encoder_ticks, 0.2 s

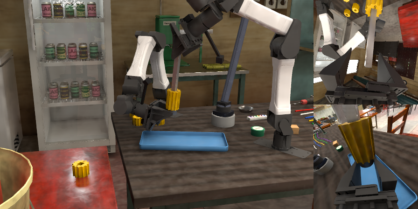R joints 21 21 122 24 13 107, 313 -13 107, -31 93 -22, 95 30 -6, 37. L joints 38 2 64 66 59 -26, 307 13 316, 17 -80 -58, 98 21 0, 75. Camera 1232 821 509, -68 -68 -29, -71 71 0
2290,2287,3431,2325,2196,3263,37,2483,2072,2781,2803,2715,1754,75

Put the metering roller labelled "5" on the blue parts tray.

2290,2287,3433,2317,2196,3271,27,2460,1993,2919,2707,2703,1777,75
